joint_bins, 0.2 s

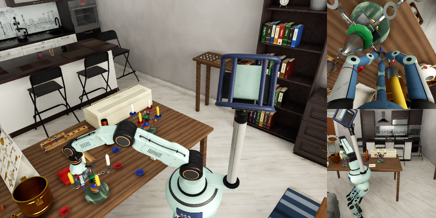R joints 85 50 68 13 60 -75, 40 -641 162, 3 -3 -100, 96 -28 4, 21, tips 0 -18 146, 17 10 146, -15 9 146. Torso joints 236. Base. Camera 863 127 1230, -82 -24 -52, -24 97 -6

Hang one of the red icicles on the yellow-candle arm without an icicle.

128 128 128 128 128 128 45 128 126 128 128 128 128 126 129 128 128 128 128 128
